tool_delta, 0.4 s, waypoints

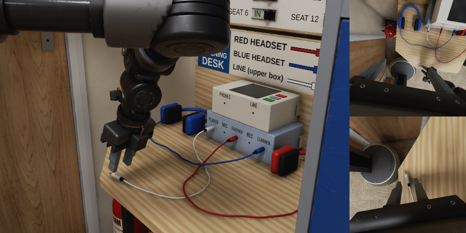R -126 399 749, -28 93 25, 68 0 73, 32. L -89 83 978, 0 100 0, 55 0 -84, 110. Camera 1166, 0 36 93, 100 0 0

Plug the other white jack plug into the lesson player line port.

R500497506501501496500 L500500499
